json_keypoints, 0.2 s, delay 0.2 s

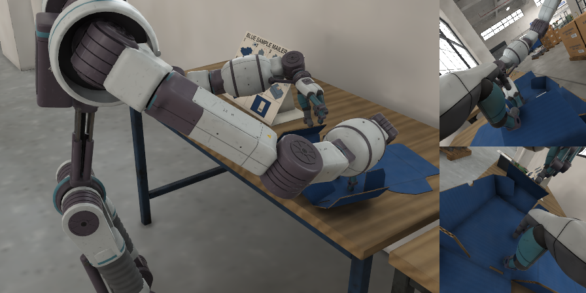R 731 -68 823, 1 0 -100, -4 100 0, 37, tips 23 19 153, 21 97 155, 8 54 93. L 693 76 963, 2 -52 -85, -2 85 -52, 33, tips 22 -22 139, 23 -96 141, 8 -54 93. Base. Camera -107 -1374 1741, 27 84 -47, 95 -31 -2
{"right": {"points": [730.2, -68.0, 943.1, 731.9, -96.1, 823.0, 729.8, -39.3, 823.2], "thumb": [22.7, 18.6, 153.5], "index": [21.5, 97.1, 154.6], "middle": [8.4, 54.4, 92.9]}, "left": {"points": [690.9, 138.8, 1065.6, 692.7, 98.4, 949.5, 694.0, 53.4, 977.3], "thumb": [21.8, -21.7, 139.1], "index": [23.2, -95.7, 140.7], "middle": [8.2, -54.3, 92.8]}, "base": [0.0, 0.0, 0.000]}

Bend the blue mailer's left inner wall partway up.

{"right": {"points": [729.3, -68.1, 920.1, 730.4, -95.8, 800.1, 728.5, -40.9, 800.0], "thumb": [23.5, 22.7, 153.7], "index": [20.9, 100.5, 155.0], "middle": [8.4, 54.5, 92.6]}, "left": {"points": [692.4, 201.3, 1067.7, 694.0, 161.5, 951.2, 695.5, 115.0, 980.0], "thumb": [22.4, -20.4, 139.9], "middle": [8.2, -54.3, 92.7]}, "base": [0.0, -0.1, 0.000]}
